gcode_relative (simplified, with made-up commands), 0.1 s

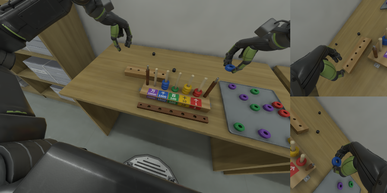R 534 -210 975, 2 0 -100, 94 34 2, 29, tips 15 25 124, 24 69 125, 7 68 125, -10 43 56, -22 42 51. L 516 252 1002, 2 -2 -100, -91 42 -3, 32, tips 15 -23 124, 24 -70 125, 6 -71 126, -10 -40 66, -21 -40 59. Base. Camera 94 22 1225, 60 18 -78, 29 -96 0

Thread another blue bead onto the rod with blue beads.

T1 G91 G1 X-5.3 Y22.7 Z4.4 A0.1 B0.0 C2.2 S13.7
